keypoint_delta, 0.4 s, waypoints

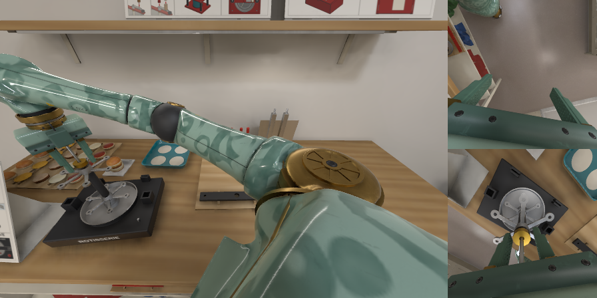R -394 282 301, 0 100 0, 61 0 80, 40. L -649 186 -398, 0 100 0, -50 0 -86, 110. Base. Head -59 38. Camera 1431, 0 61 79, 100 0 0

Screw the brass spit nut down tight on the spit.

R500500500523500532475500469 L500500500 B500500500 E501500
